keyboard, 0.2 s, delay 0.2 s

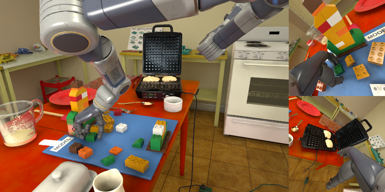R 356 175 1101, 0 100 0, -78 0 62, 96, tips 15 -12 123, 21 106 124, 4 106 125, -13 107 122, -28 104 102. L -200 388 638, 0 100 0, 99 0 -13, 44, tips 15 -17 124, 23 -76 125, 6 -76 125, -10 -40 66, -21 -39 60. Base. Camera 414, -1 35 94, 100 2 0

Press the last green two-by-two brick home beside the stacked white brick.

L> x12 thumb 0 -2 0 index 0 3 0 middle 0 2 0
